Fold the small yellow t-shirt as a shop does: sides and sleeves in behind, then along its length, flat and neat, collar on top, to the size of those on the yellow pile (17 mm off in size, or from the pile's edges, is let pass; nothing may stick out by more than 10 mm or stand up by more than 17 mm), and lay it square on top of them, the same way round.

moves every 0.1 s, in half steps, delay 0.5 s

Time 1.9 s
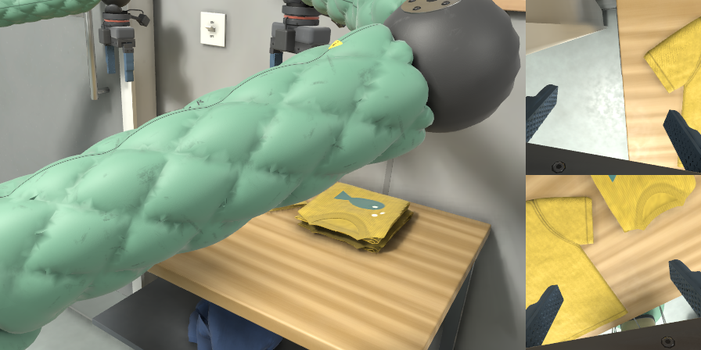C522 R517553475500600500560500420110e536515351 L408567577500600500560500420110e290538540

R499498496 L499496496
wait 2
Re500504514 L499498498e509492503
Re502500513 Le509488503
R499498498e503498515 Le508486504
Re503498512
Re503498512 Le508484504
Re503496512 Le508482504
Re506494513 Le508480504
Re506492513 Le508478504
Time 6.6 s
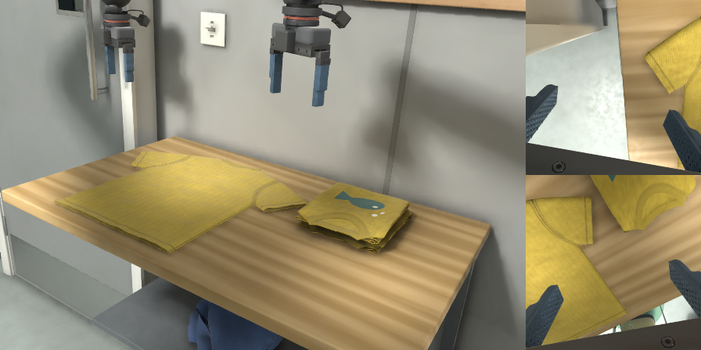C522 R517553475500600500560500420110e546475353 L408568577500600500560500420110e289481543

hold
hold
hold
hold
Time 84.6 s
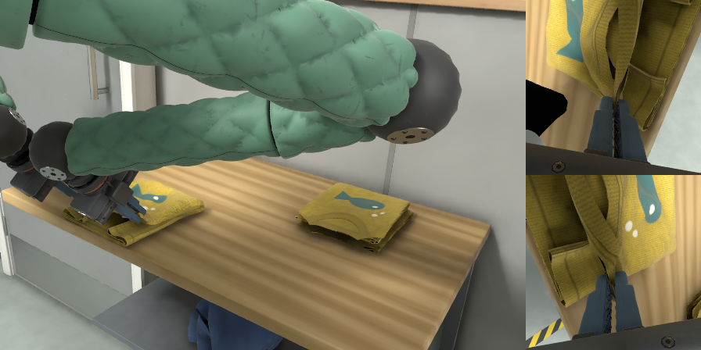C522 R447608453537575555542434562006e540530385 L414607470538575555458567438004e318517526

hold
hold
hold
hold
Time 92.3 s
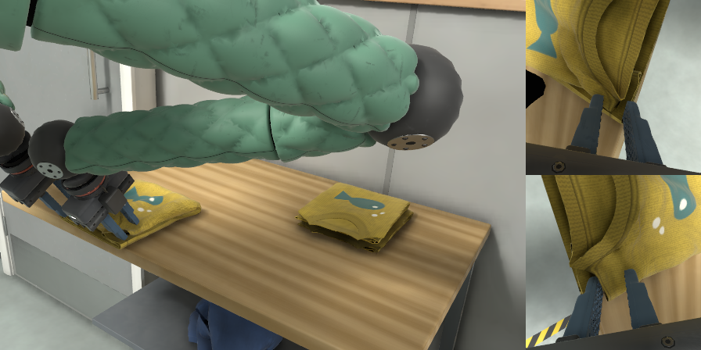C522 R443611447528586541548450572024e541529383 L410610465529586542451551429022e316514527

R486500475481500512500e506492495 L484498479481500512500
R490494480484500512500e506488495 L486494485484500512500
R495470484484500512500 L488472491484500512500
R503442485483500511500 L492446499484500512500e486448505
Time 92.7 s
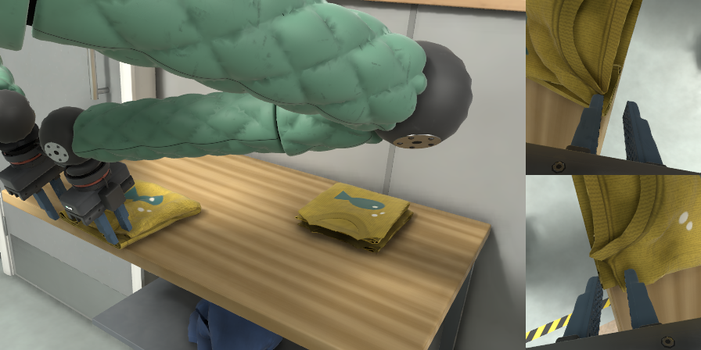C522 R440611443518595527553467578024e542528381 L407611461518595527447532422022e315510527

R516424495485500509500 L495428514485500509500e477432503
R529422505487500510500 L503424530488500507500
R540428520490500507500 L513426550490500507500
R546440530492500506500 L520438563490500507500
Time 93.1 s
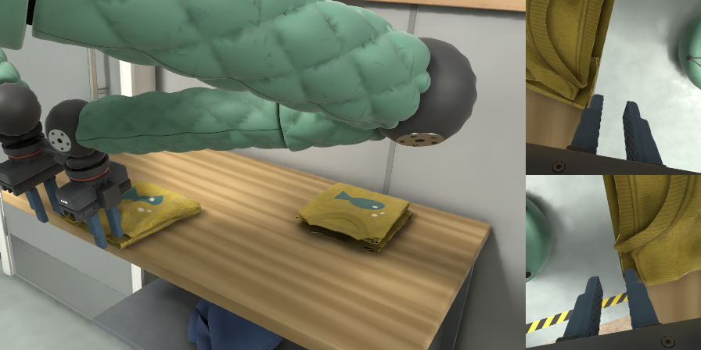C522 R438611438510598515555482581024e544526380 L404610457510598515445518419022e314507528

R548454543494500505500 L530452565494500505500
R548464549495500504500 L533464563495500504500
R537478542 L530478545
R526486531 L522486531e516488501
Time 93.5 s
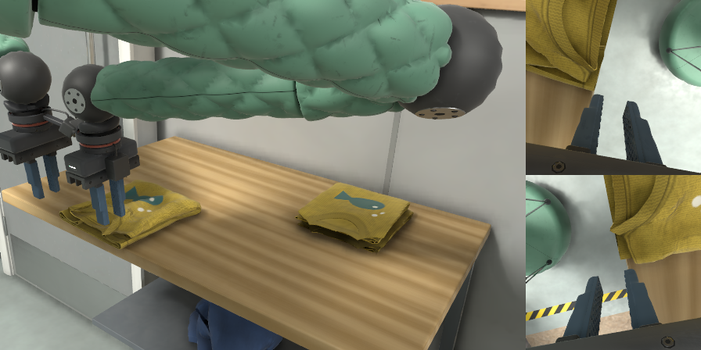C522 R442596438503600505556495583024e548515376 L404596462504600505444506417022e307493528

R512492516 L511492514
hold
L500498497
hold
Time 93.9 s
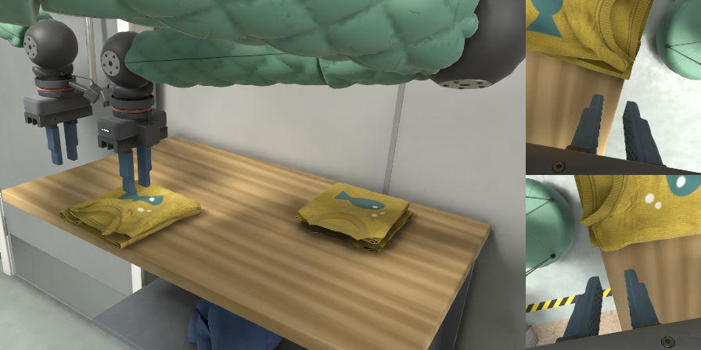C522 R451588448500600500556500583024e550508373 L410587475500600500444500417022e305487528

hold
hold
R506502511498500501530 L512502509500500500532
R512506526 L523506520498500501500
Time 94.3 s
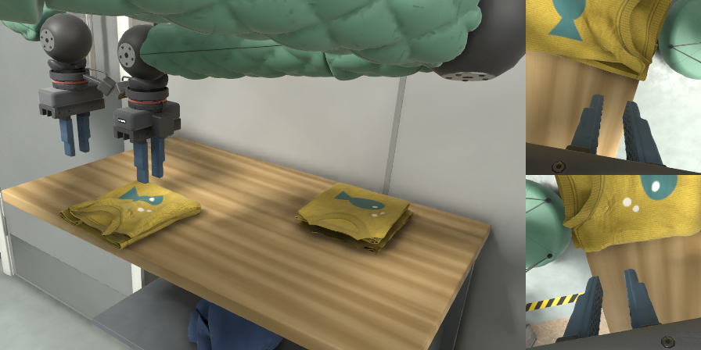C522 R454586451500600500556500583024e550508374 L412586478500600500444500417022e306486528

R519512541497500502500e491500522 L534510532497500502500
R524514547496502501500 L541514537497500502500
R527514555497500502500 L547516542497500502500
R527514558497500502500 L551514544497500502500e549506505
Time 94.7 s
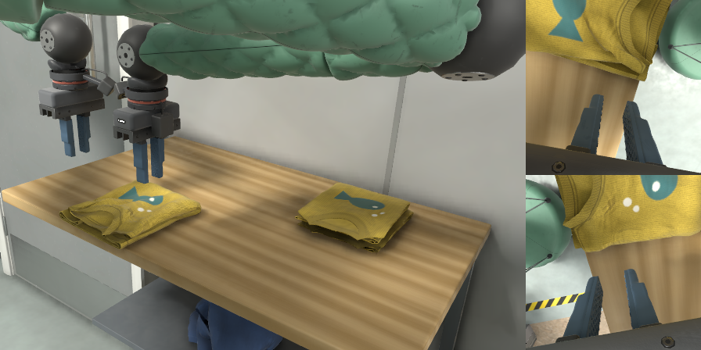C522 R454587452500600500556500583024e550508374 L413587479500600500444500417028e307486528

R527516558497500502500 L551514544497500502500
R527516558497500502500 L550514542497500502500
R526516553497500502500 L547516542497500502500
R523512550 L543512540
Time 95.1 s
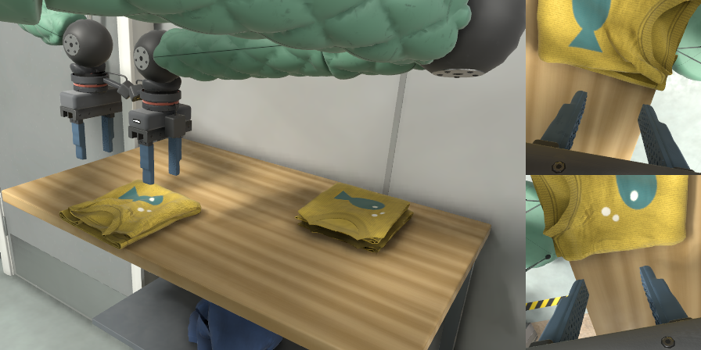C522 R459590462498600497556503583054e549508378 L421590487498600497444497417054e313488529

R521510544498500501500 L538510534498500501500
R516508533498500501500 L529508525498500501500e536510500
R509502518 L517504515
hold
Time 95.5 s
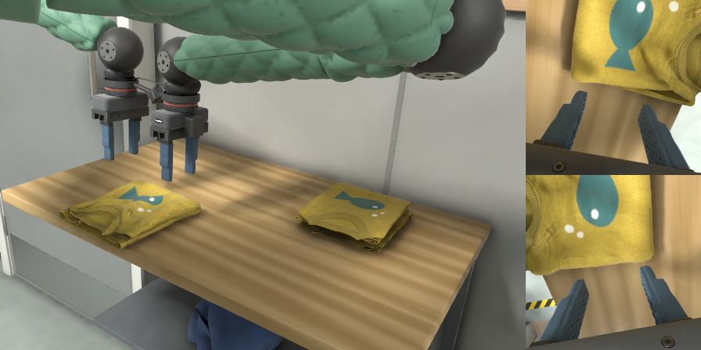C522 R464594474496600494556507583054e546510383 L432594497496600494444493418054e321489529

L500494497
hold
hold
hold
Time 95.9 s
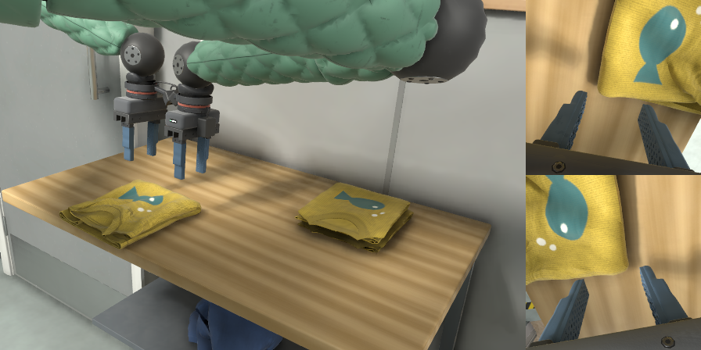C522 R468596482495600492556509582054e544512387 L438596503495600493444491418054e327491529

R499522498500500500496e491512512 L499522498500500500496
R498546497498500501500e489526511 L499546498
R499556496e487536510 L498556497498500501500
R499550496e487534510 L500550497
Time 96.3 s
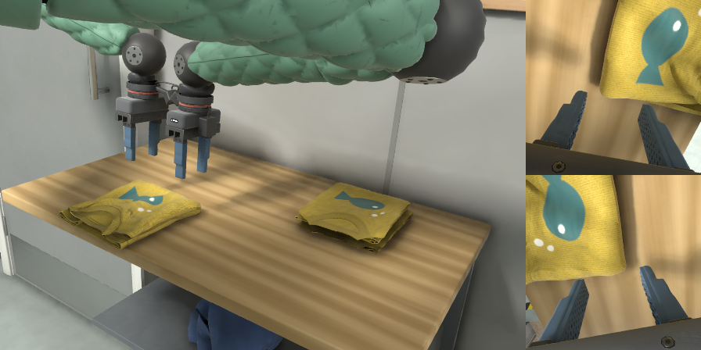C522 R468596482495600493556509582054e544511387 L438596503495600493444492418054e327490529

R498542497e489528509 L500542497
R498534497500500500500 L499536496500500500500
R498530497 L498530497
R498526497 L499526498
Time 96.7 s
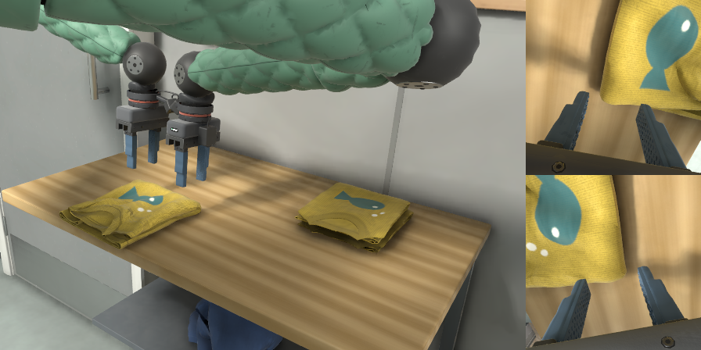C522 R468604482495600492556510582050e543515388 L438604503495600492444491418050e329494529

R500520497 L500520497
R500516497 L499516496
R500510497 L500508497500500500500
R500506497 L499504498
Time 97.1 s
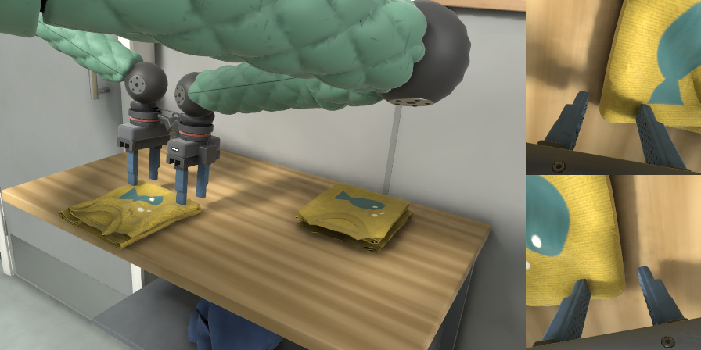C522 R468612481495599491556510582050e541519388 L438612503494600492444490418050e330499529

R500504497500500500500
hold
hold
R499502496500500500497 L500500497500500500497
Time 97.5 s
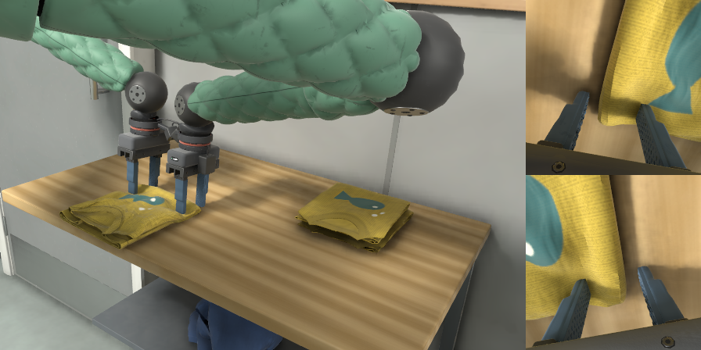C522 R468616481495599491556510582050e541521388 L438616502494600492444490418050e331502528

R498502494 L499500496
R498502494 L496500495
R498502494502500499497 L496500495500500500497
R498502494 L496500495
R498502494502500499497 L496500495502500499497
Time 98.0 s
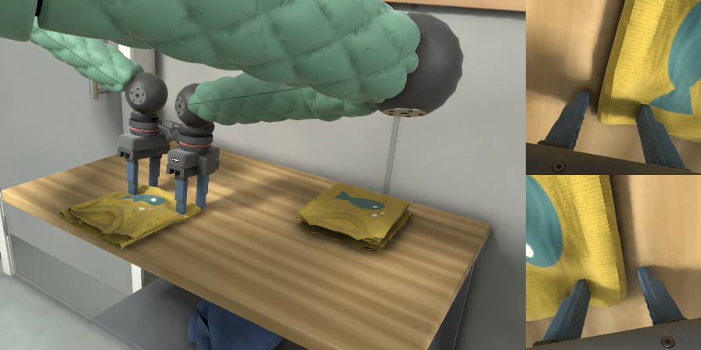C522 R468616481494599491556511582051e541521388 L438616502494599492444490418050e331502528

R497502492 L496500495
R498502494500500500497 L496500495500500500497
R498502494 L498500494
R498502494500500500497 L498500494502500499497
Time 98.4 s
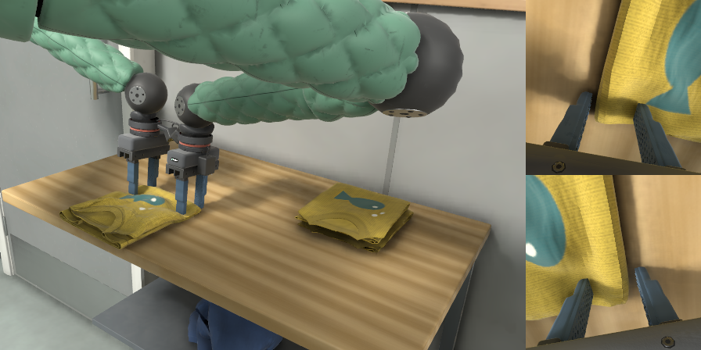C522 R467616481494599491556511582045e541521388 L438616502494599491444489418044e331502528

R497502492 L497500492
R498502494502500499497 L496500495500500500497
R498502494 L496500495
R498502494502500499497 L496500495500500500497
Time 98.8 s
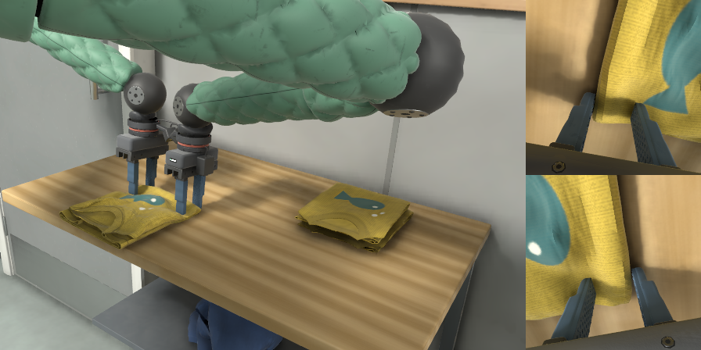C522 R467616480494599491556511582039e541522388 L437616501494599491444489418038e331502528

R497502492
R498502494500500500497 L496500495503500500497
R497502492 L498500494
R497502492501500502497 L498500494500500500497
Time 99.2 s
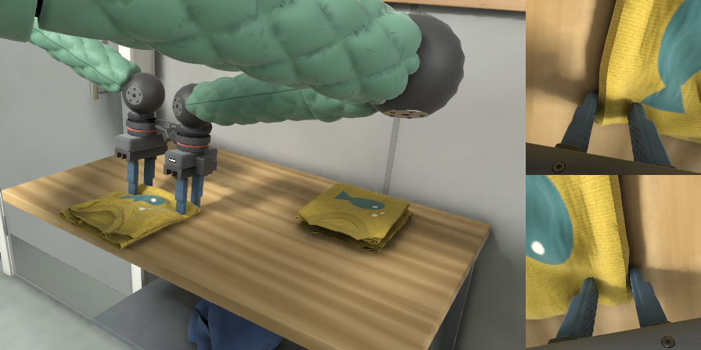C522 R466616480494599491556511582033e541522388 L437616501494599491444489418033e330502528

L498500494
R498502494502500499497 L495500494500500500497
R497500492
R497502492500500500497 L496500495500498500497
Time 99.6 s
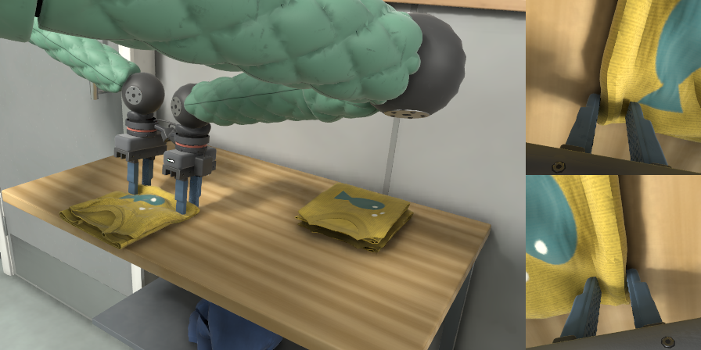C522 R466615479494599491556511582028e541522388 L436616500494599492444490418028e330502529

R497502492 L497498492e514502499
R498502494500500500497 L497500492500500500497
hold
R499502496500500500497 L498500497500500500497
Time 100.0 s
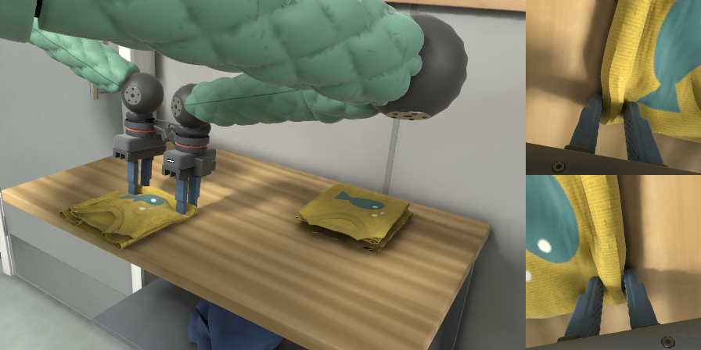C522 R466615478494599491556510582023e541522387 L436616499494599491444490418023e330502529

hold
R499502496500500500497 L499500498500500500497
hold
L499500498502500499497
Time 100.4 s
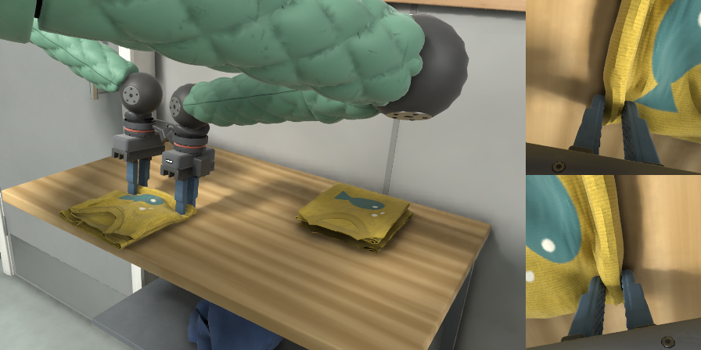C522 R465615478494599491556511582019e542522387 L436615499494599491444489418019e330501529

R499502498502500499497
L498500497501500502500
L498502497501500502497
L499502496500500500500
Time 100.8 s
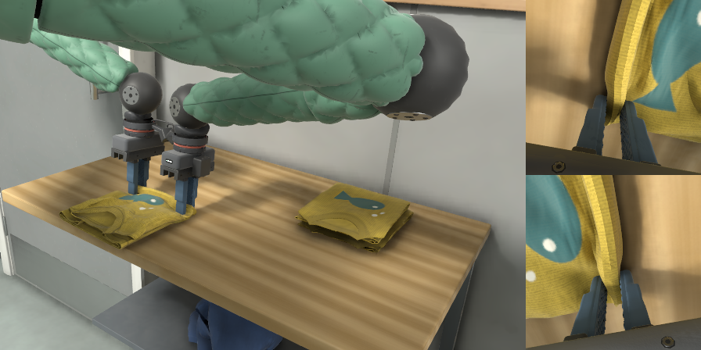C522 R465615478493599491556511582015e542522387 L436615499494599491444489418016e330501529

hold
hold
hold
R500502497
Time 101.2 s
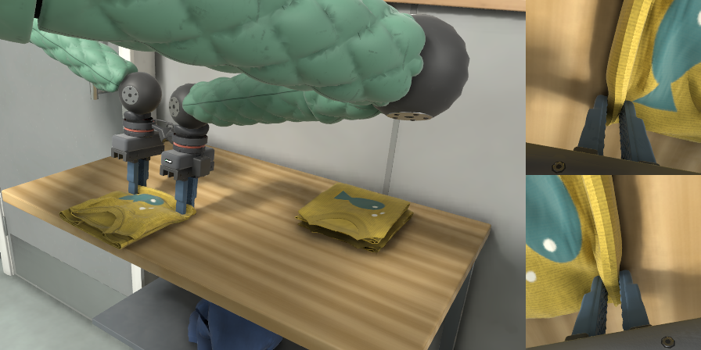C522 R465615478494599492556510582014e542522387 L436615499494599492444490418013e330501529

hold
hold
hold
hold
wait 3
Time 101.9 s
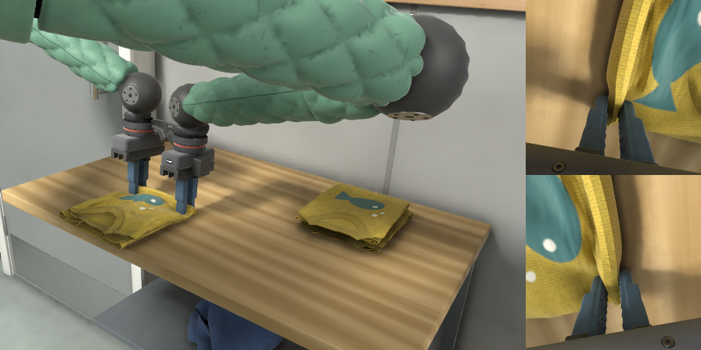C522 R465615478494599492556510582014e542522387 L436615499494599492444490418013e330501529

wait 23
R499490496e496494511 L498488497
R499478496 L496476495
R498468497500500500497 L496466495500500500497
R495464494 L498464494
R497458492 L498458494
R497456492500500500497 L497456492500500500497
R497452492 L495452494e503478500
R497448492 L494448492
R495442491502500499500 L494442489503500500500
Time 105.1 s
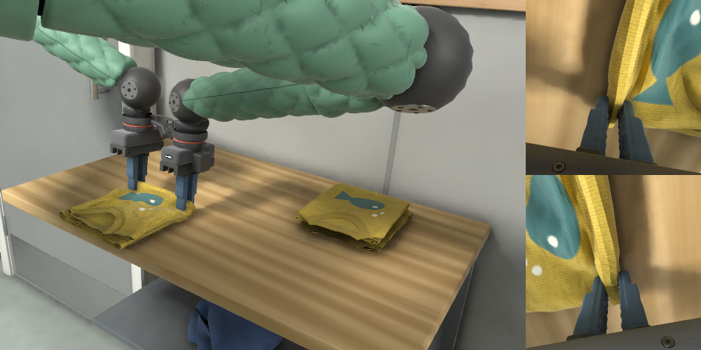C522 R465611477494599491556511582011e543518386 L435611498494599491444490418012e328498529

R494438489 L494440489
R491438489503500498500e506470501 L494438489502500499500
R493436490 L494436489502500499500
R494438492 L494438489503500498500
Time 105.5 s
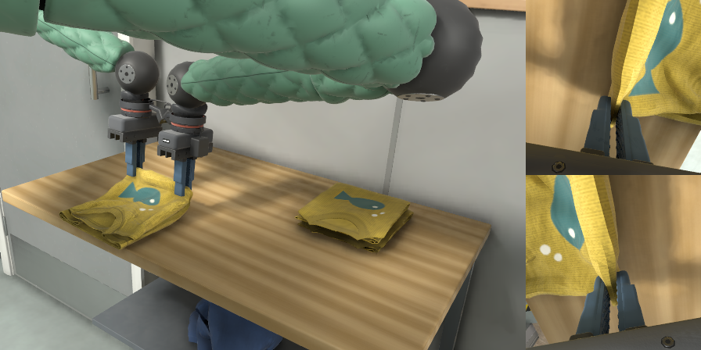C522 R464602476494599491556511582009e544514385 L435602498495599491444490418008e326493529

R498440494502500499500 L497440492e499474498
R501446494 L501444494502500499500e502474499
R505446494503500498500 L504446495502500499500e506476498
R510444493 L510446493
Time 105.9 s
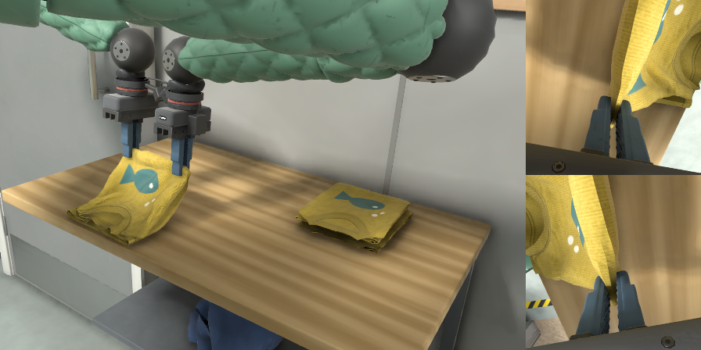C522 R463590474495600493556508582009e546507384 L434590496495600493444491418008e322487529

R511448489e507474490 L513446490503500500500
R516450488502500499500 L516448488503500500500
R519454488 L519454485
R521466484502500499500 L519466483502500499500
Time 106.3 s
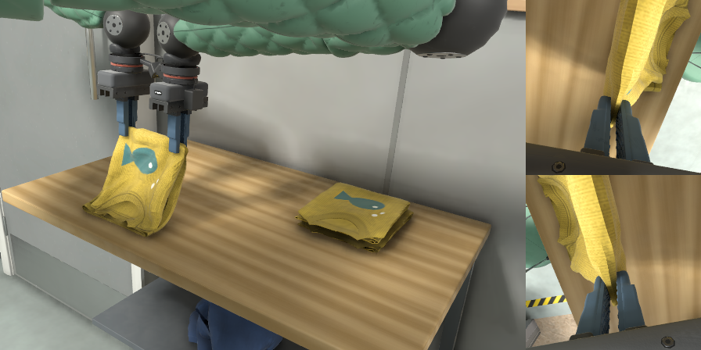C522 R463578474496600494556507583009e547501383 L433578495497600495444494417008e320480529

R523470485502500499500 L525470483503500498500
R531478481 L530480480
R542484476502498499500 L540484477502498499500
R555488470503498498500 L554488469502498499500
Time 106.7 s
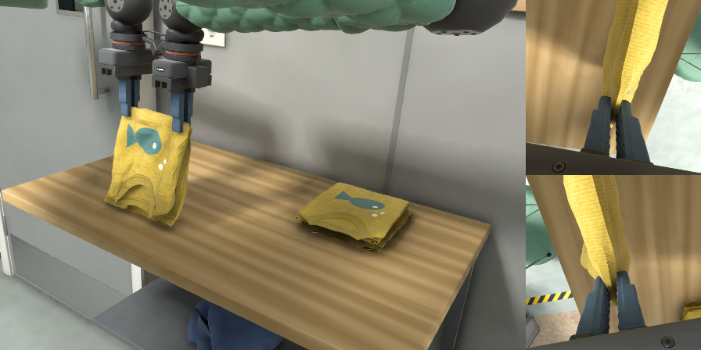C522 R466568472497600496556505583009e549496379 L436568493497600496444495417008e322474528

R566490464e521494439 L565488463503500498500e579500495
R578490460502500499500e522492430 L577490456503500498500e594500491
R586490457502498499500e522496423 L584490455e603500486
R587490456e519500420 L586492454502498499500
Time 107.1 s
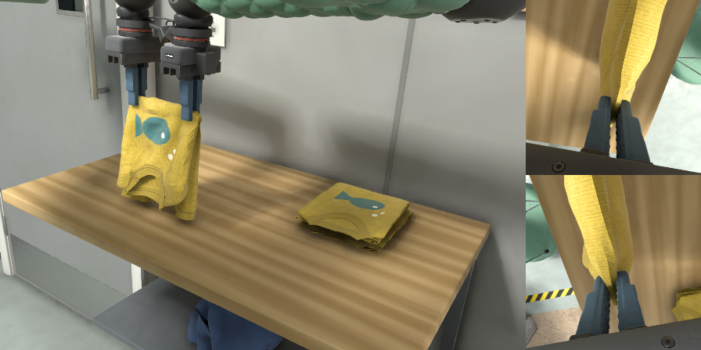C522 R471563469498600497556504583009e552493372 L442563490498600498444497417008e329473528

R586492457502498499500e516500422 L586492457
R584494458e512498427 L584494458502498499500
R579496462500500497500 L578498460
R577494466500500497500 L575494463
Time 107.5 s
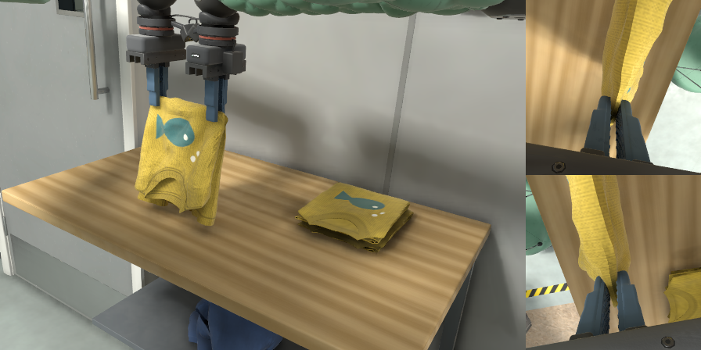C522 R486561462499600499555502583009e557491356 L456561482499600499445499417008e346471526

R574496466 L573496464e583514474
R576498464500498500500 L576500462500498497500e587512469
R580498464 L579498462
R579502465 L578500463
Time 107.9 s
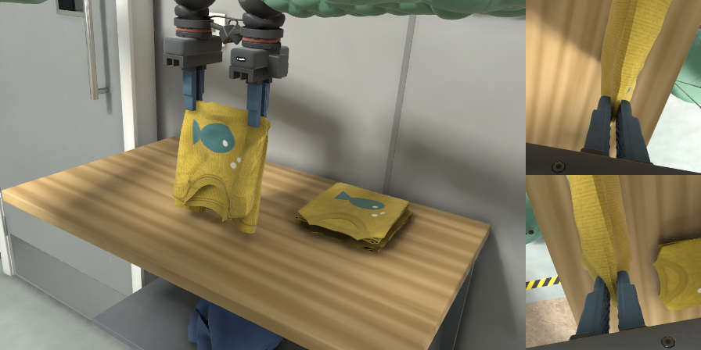C522 R504561453499600500554501584009e560491339 L474560473499600500446500416008e365472522

R577500466 L577498466
R571500471499498498500 L568502468e578522460
R561500474 L559502472500498500500e571516461
R547498482 L545500480
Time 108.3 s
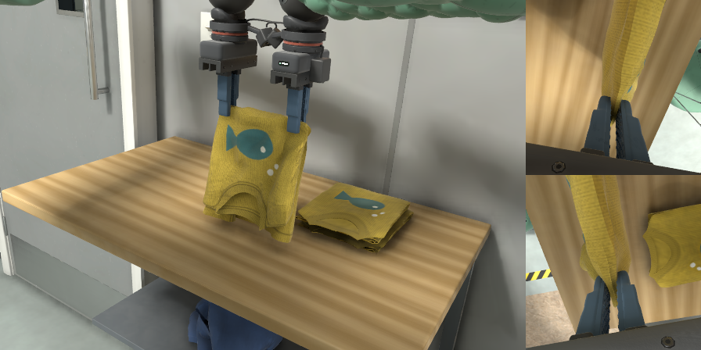C522 R521561446499600500553500584009e561490325 L491561466500600500447500416008e381473516

R536500485 L536500485
R527500489 L525500491
R517500492 L517500492
R512500496 L512502496
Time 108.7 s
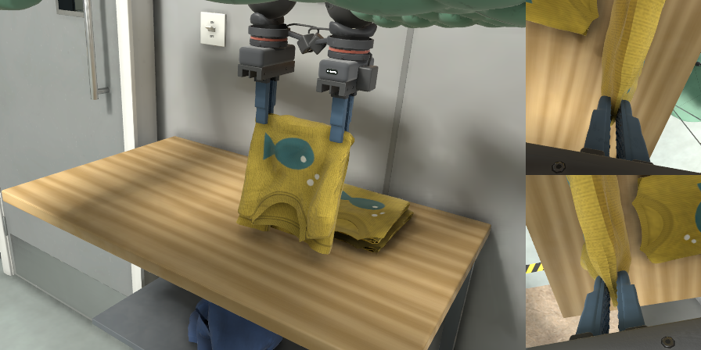C522 R537562439499600500553501585009e561491315 L506561459500600500447500415008e395475509

R509502495 L509504495
R508502497 L508504497
R503502498 L505502496
L500500497
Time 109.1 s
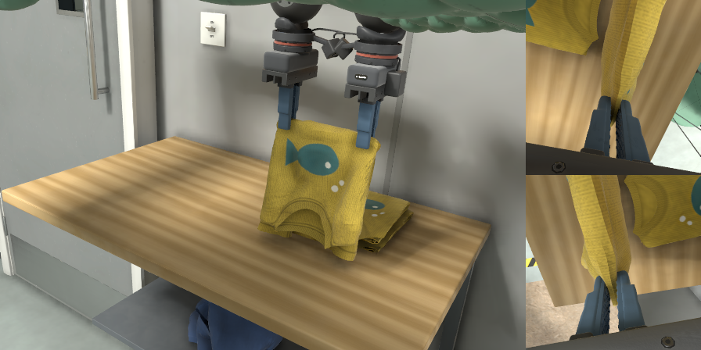C522 R545562436500600500553500585009e560491312 L514562456499600500447500415008e401477505

R497498500
hold
hold
hold
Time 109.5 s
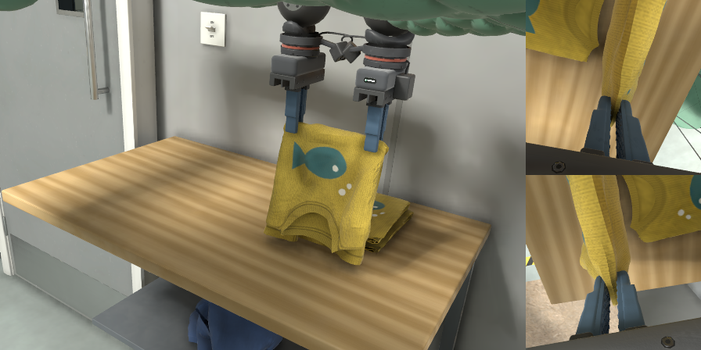C522 R547563436500600500553500585009e560492311 L517563456499600500447500415008e403478504

hold
R496496501 L496496501
L494496502
hold
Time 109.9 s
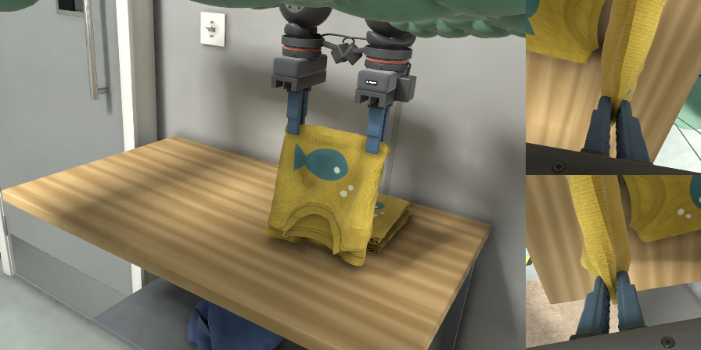C522 R547564436500600500553500585009e560492311 L517564455500600500447500415008e403478504

R494496499
Re500496510
hold
hold
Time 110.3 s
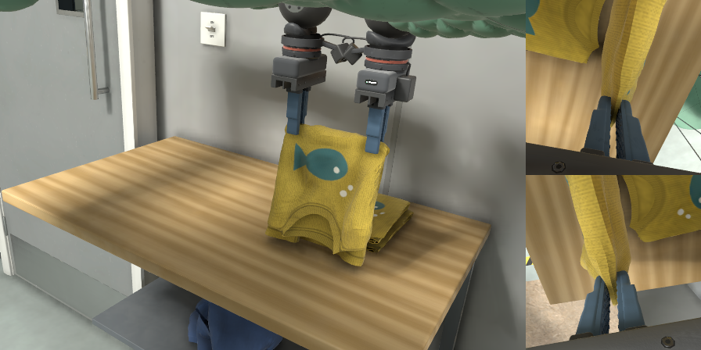C522 R547564436500600500553500585009e560492311 L517563456500600500447500415008e403478504

hold
hold
hold
hold
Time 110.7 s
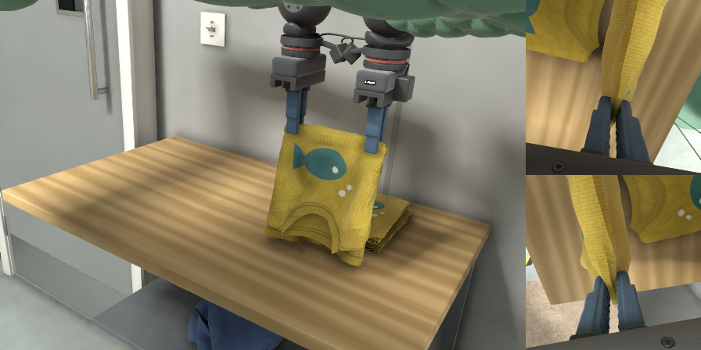C522 R547564436500600500553500585009e560491311 L517563456500600500447500415008e403478504

hold
R506500511 L506500511
R515504523 L514504522e519516488
R522508531 L520510530e522518486
R521510534 L521510534
R521512534 L521512534
R521510534e502504552 L521508534
R521510534500500500500 L521510537500500500500
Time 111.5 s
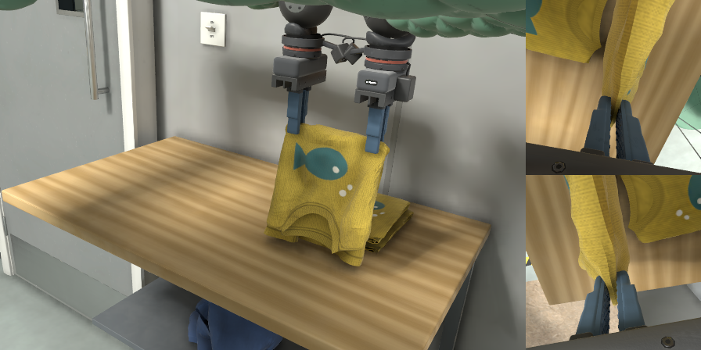C522 R549564438500600500553500585009e560492314 L518564458499600500447500415008e404479504

R522510536498500501500 L521512537498500501500
R522512536 L522514536e530534480
R524516537498500501500 L522518536497500500500e530534480
R522520536498500501500 L522518536497500500500e531536478
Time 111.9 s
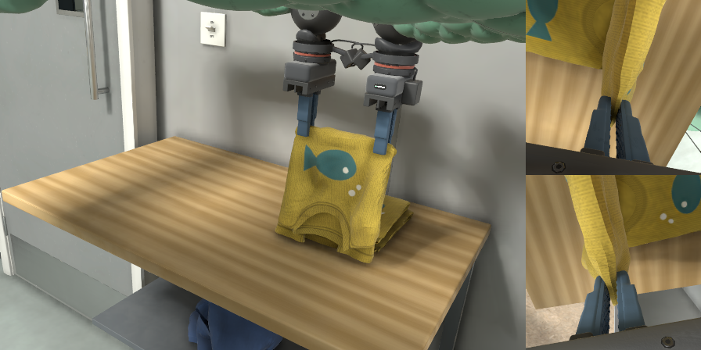C522 R554568446500600499553501585009e561492321 L524567465499600500447500415008e405481503

R521522537496500501500 L521520537497500502500e532536476
R521522534 L521522534
R521520534498500501500 L521520534498500501500
R522522531498500501500 L521524534
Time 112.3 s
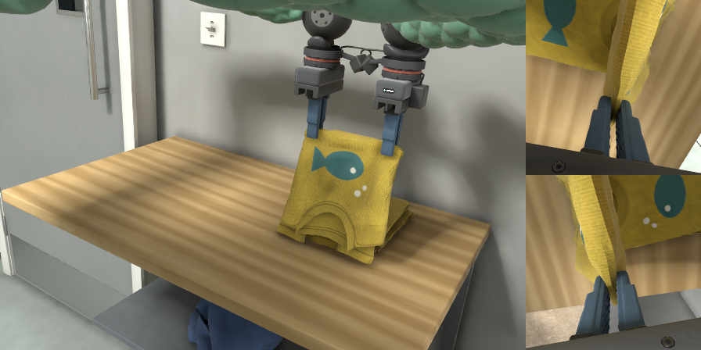C522 R559571453498600498553502585009e561493329 L529571473498600498447498415008e408486501

R520526535498500501500 L521528534497500500500
R520530535498500501500 L520532533498500501500
R518532534498500501500e488520570 L518530534498500501500
R519532531497500500500e486520564 L517532532498500501500
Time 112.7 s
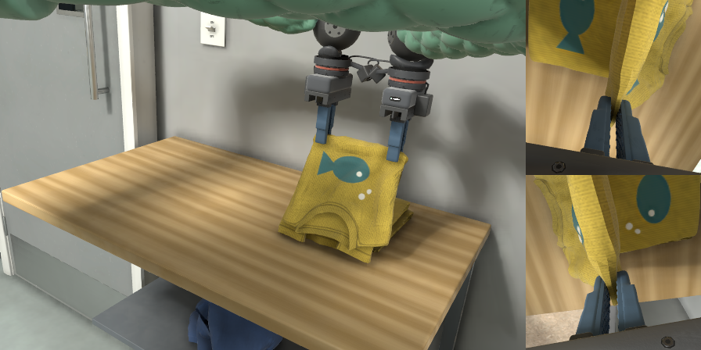C522 R565576461497600496553505585009e560496338 L534576480497600496447495415008e412491498

R518530529497500500500 L518532529498500501500
R517530525 L515532526498500501500
R517528525498500501500 L514530522
R513528523 L511528524500500500500
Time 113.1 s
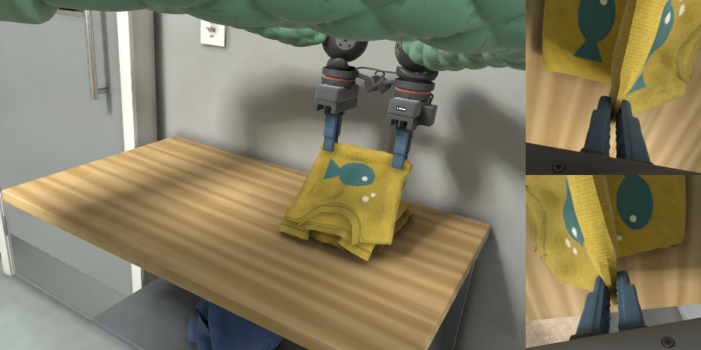C522 R569583468495600494552508585009e559499347 L539583488496600494447493415008e416497494

R511528521 L511528521
R510528520 L510526520500498500500
R510524520500500500500 L508524517
R509524515 L505524514500500500500
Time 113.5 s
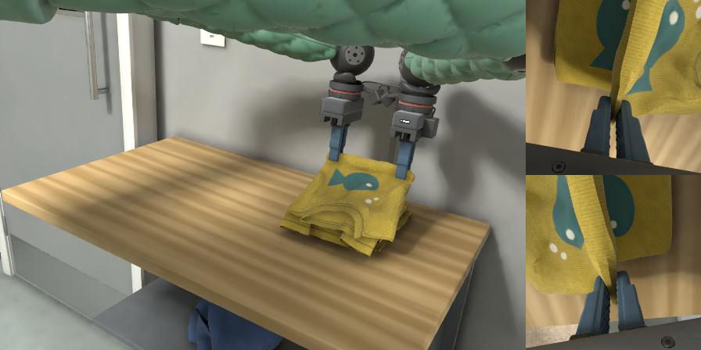C522 R574590474494600492552510585009e557503356 L543590494494600493447491415008e421504488

R508522514 L504520515
R506520511e483520546 L503518510
R504516512 L500516510
R504512512 L499514508
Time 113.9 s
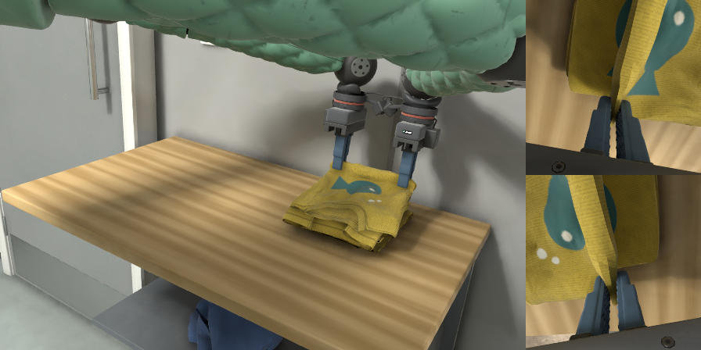C522 R576597479494599492552510585009e555507362 L546597498494599492448490415008e426509482

R502512509 L498512507
R502506503
hold
hold
